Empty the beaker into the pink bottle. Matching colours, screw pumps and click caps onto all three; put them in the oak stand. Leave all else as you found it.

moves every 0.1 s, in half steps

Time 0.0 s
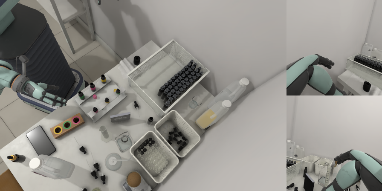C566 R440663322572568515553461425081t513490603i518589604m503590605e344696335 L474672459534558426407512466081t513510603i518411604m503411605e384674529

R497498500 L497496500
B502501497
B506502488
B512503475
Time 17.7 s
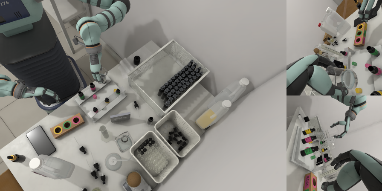C566 R420698327555576467583447517042t513512604i520566605m505567605e306697334 L472681355521598503493499600046t514490605i520432605m505432605e490661441

L431522513497498527500
L431526508499500528500e486538498
L433532499499500528500e480548493
L439536490499500528500e477552490
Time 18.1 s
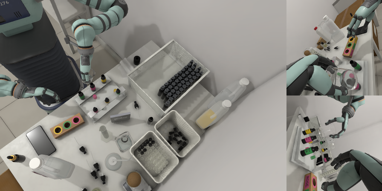C566 R420698327555576467583447517042t513512604i520566605m505567605e306696334 L455688357498600501492499600046t514490605i520432605m505432605e487669441

L451534483498500526500
L464532481498500523500
L479522487497500524500
L496514496496500529500
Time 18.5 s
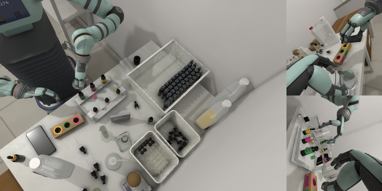C566 R420698327555576467583447517042t513512604i520566605m505567605e306696334 L447695353481598500493499600046t514490605i520432605m505432605e483677440

L503508500494500527500
L507506501496500526500
L509506502497500524500
L509508502497500524500
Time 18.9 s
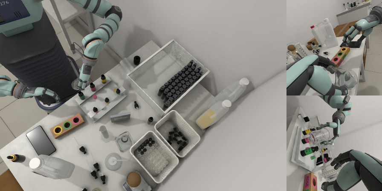C566 R420698327555576467583447517042t513512604i520566605m505567605e306696334 L447697353459591497493500600046t514490605i520432605m505432605e480681446

L506508503497500521500
L506506503497500521500e483522509
L506506503497500521500
L504504501497498519500
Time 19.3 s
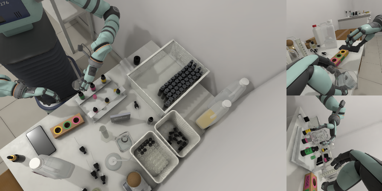C566 R420698327555576467583447517042t513512604i520566605m505567605e306697334 L449699353444583495493501600046t514490605i520432605m505432605e477685449

L501500501498498511500
L499498501500500503500
hold
hold
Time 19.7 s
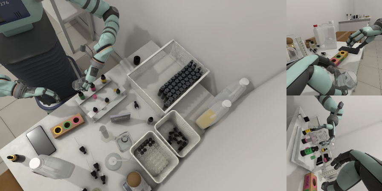C566 R420698327555576467583447517042t513512604i520566605m505567605e306697334 L449700353440580494492501600046t514490605i520432605m505432605e476686449

L499496501500500500500
Lt499488499i500505500
hold
hold
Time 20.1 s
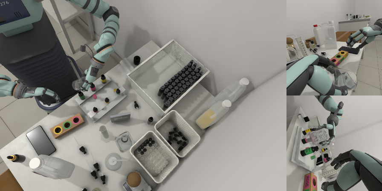C566 R420698327555576467583447517042t513512604i520566605m505567605e306697334 L449700353440580494492501600046t513490605i520432605m505432605e476686450

hold
hold
hold
hold
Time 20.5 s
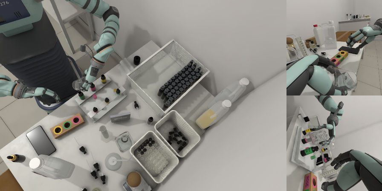C566 R420698327555576467583447517042t513512604i520566605m505567605e306697334 L449700353440580494492501600046t512490605i520432606m506432605e476686450

Lt502488499
hold
hold
hold
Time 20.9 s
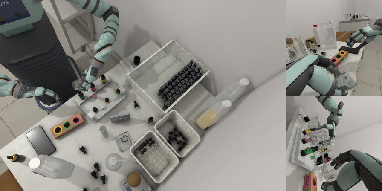C566 R420698327555576467583447517042t513512604i520566605m505567605e306697334 L449700353440580494492501600046t513490605i520432606m506432605e476686450

hold
hold
hold
hold
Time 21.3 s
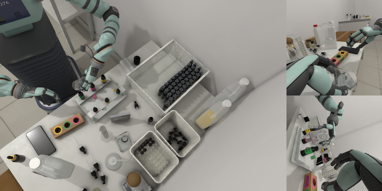C566 R420698327555576467583447517042t513512604i520566605m505567605e306697334 L449700353440580494492501600046t513490605i520432606m506432605e476686450

hold
L501498501498500509500
L503500503495498517500
L504502504494496522500
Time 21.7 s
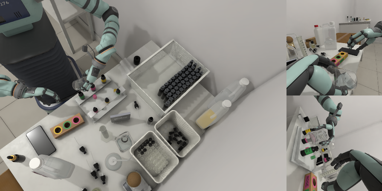C566 R420698327556576467583447517042t513512604i520566605m505567605e306697334 L449700353437577493492502600046t513490605i520432606m506432605e475687451

L504502504496498523500
L503500503495498520500
L501498501497498516500
L501498501499500513500
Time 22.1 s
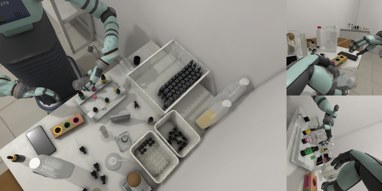C566 R420698327555576467583447517042t513512604i520566605m505567605e306697334 L450700353426566489489504599046t513490605i520432606m506432605e472690452

L501496501499500513500
L501496501499500510500
L499496501499500507500
L499496501497500506500
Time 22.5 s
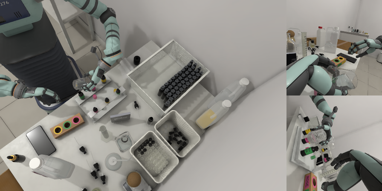C566 R420698327555576467583447517042t513512604i520566605m505567605e306697334 L451700354420559489489504599046t513490605i520432606m506432605e471691452

L499496501499500504500
L500496500500500506500
L500496500500500506500
L499496501499500504500
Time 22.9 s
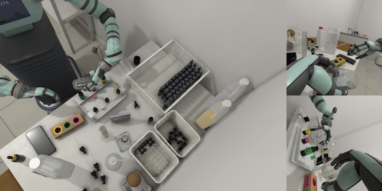C566 R420698327555576467583447517042t513512604i520566605m505567605e306697334 L451700353417555489489504599046t513490605i520432606m506432605e471692452

L499496501499500504500
L500496503499500504500
L500496503499500504500
L499496501
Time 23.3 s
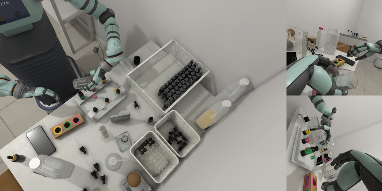C566 R420698327555576467583447517042t513512604i520566605m505567605e306697334 L451700354416552488489505599046t513490605i520432606m506432605e470692452

L500496500500500503500
L500496500500500503500
L499496501500500503500
L499496501499500504500
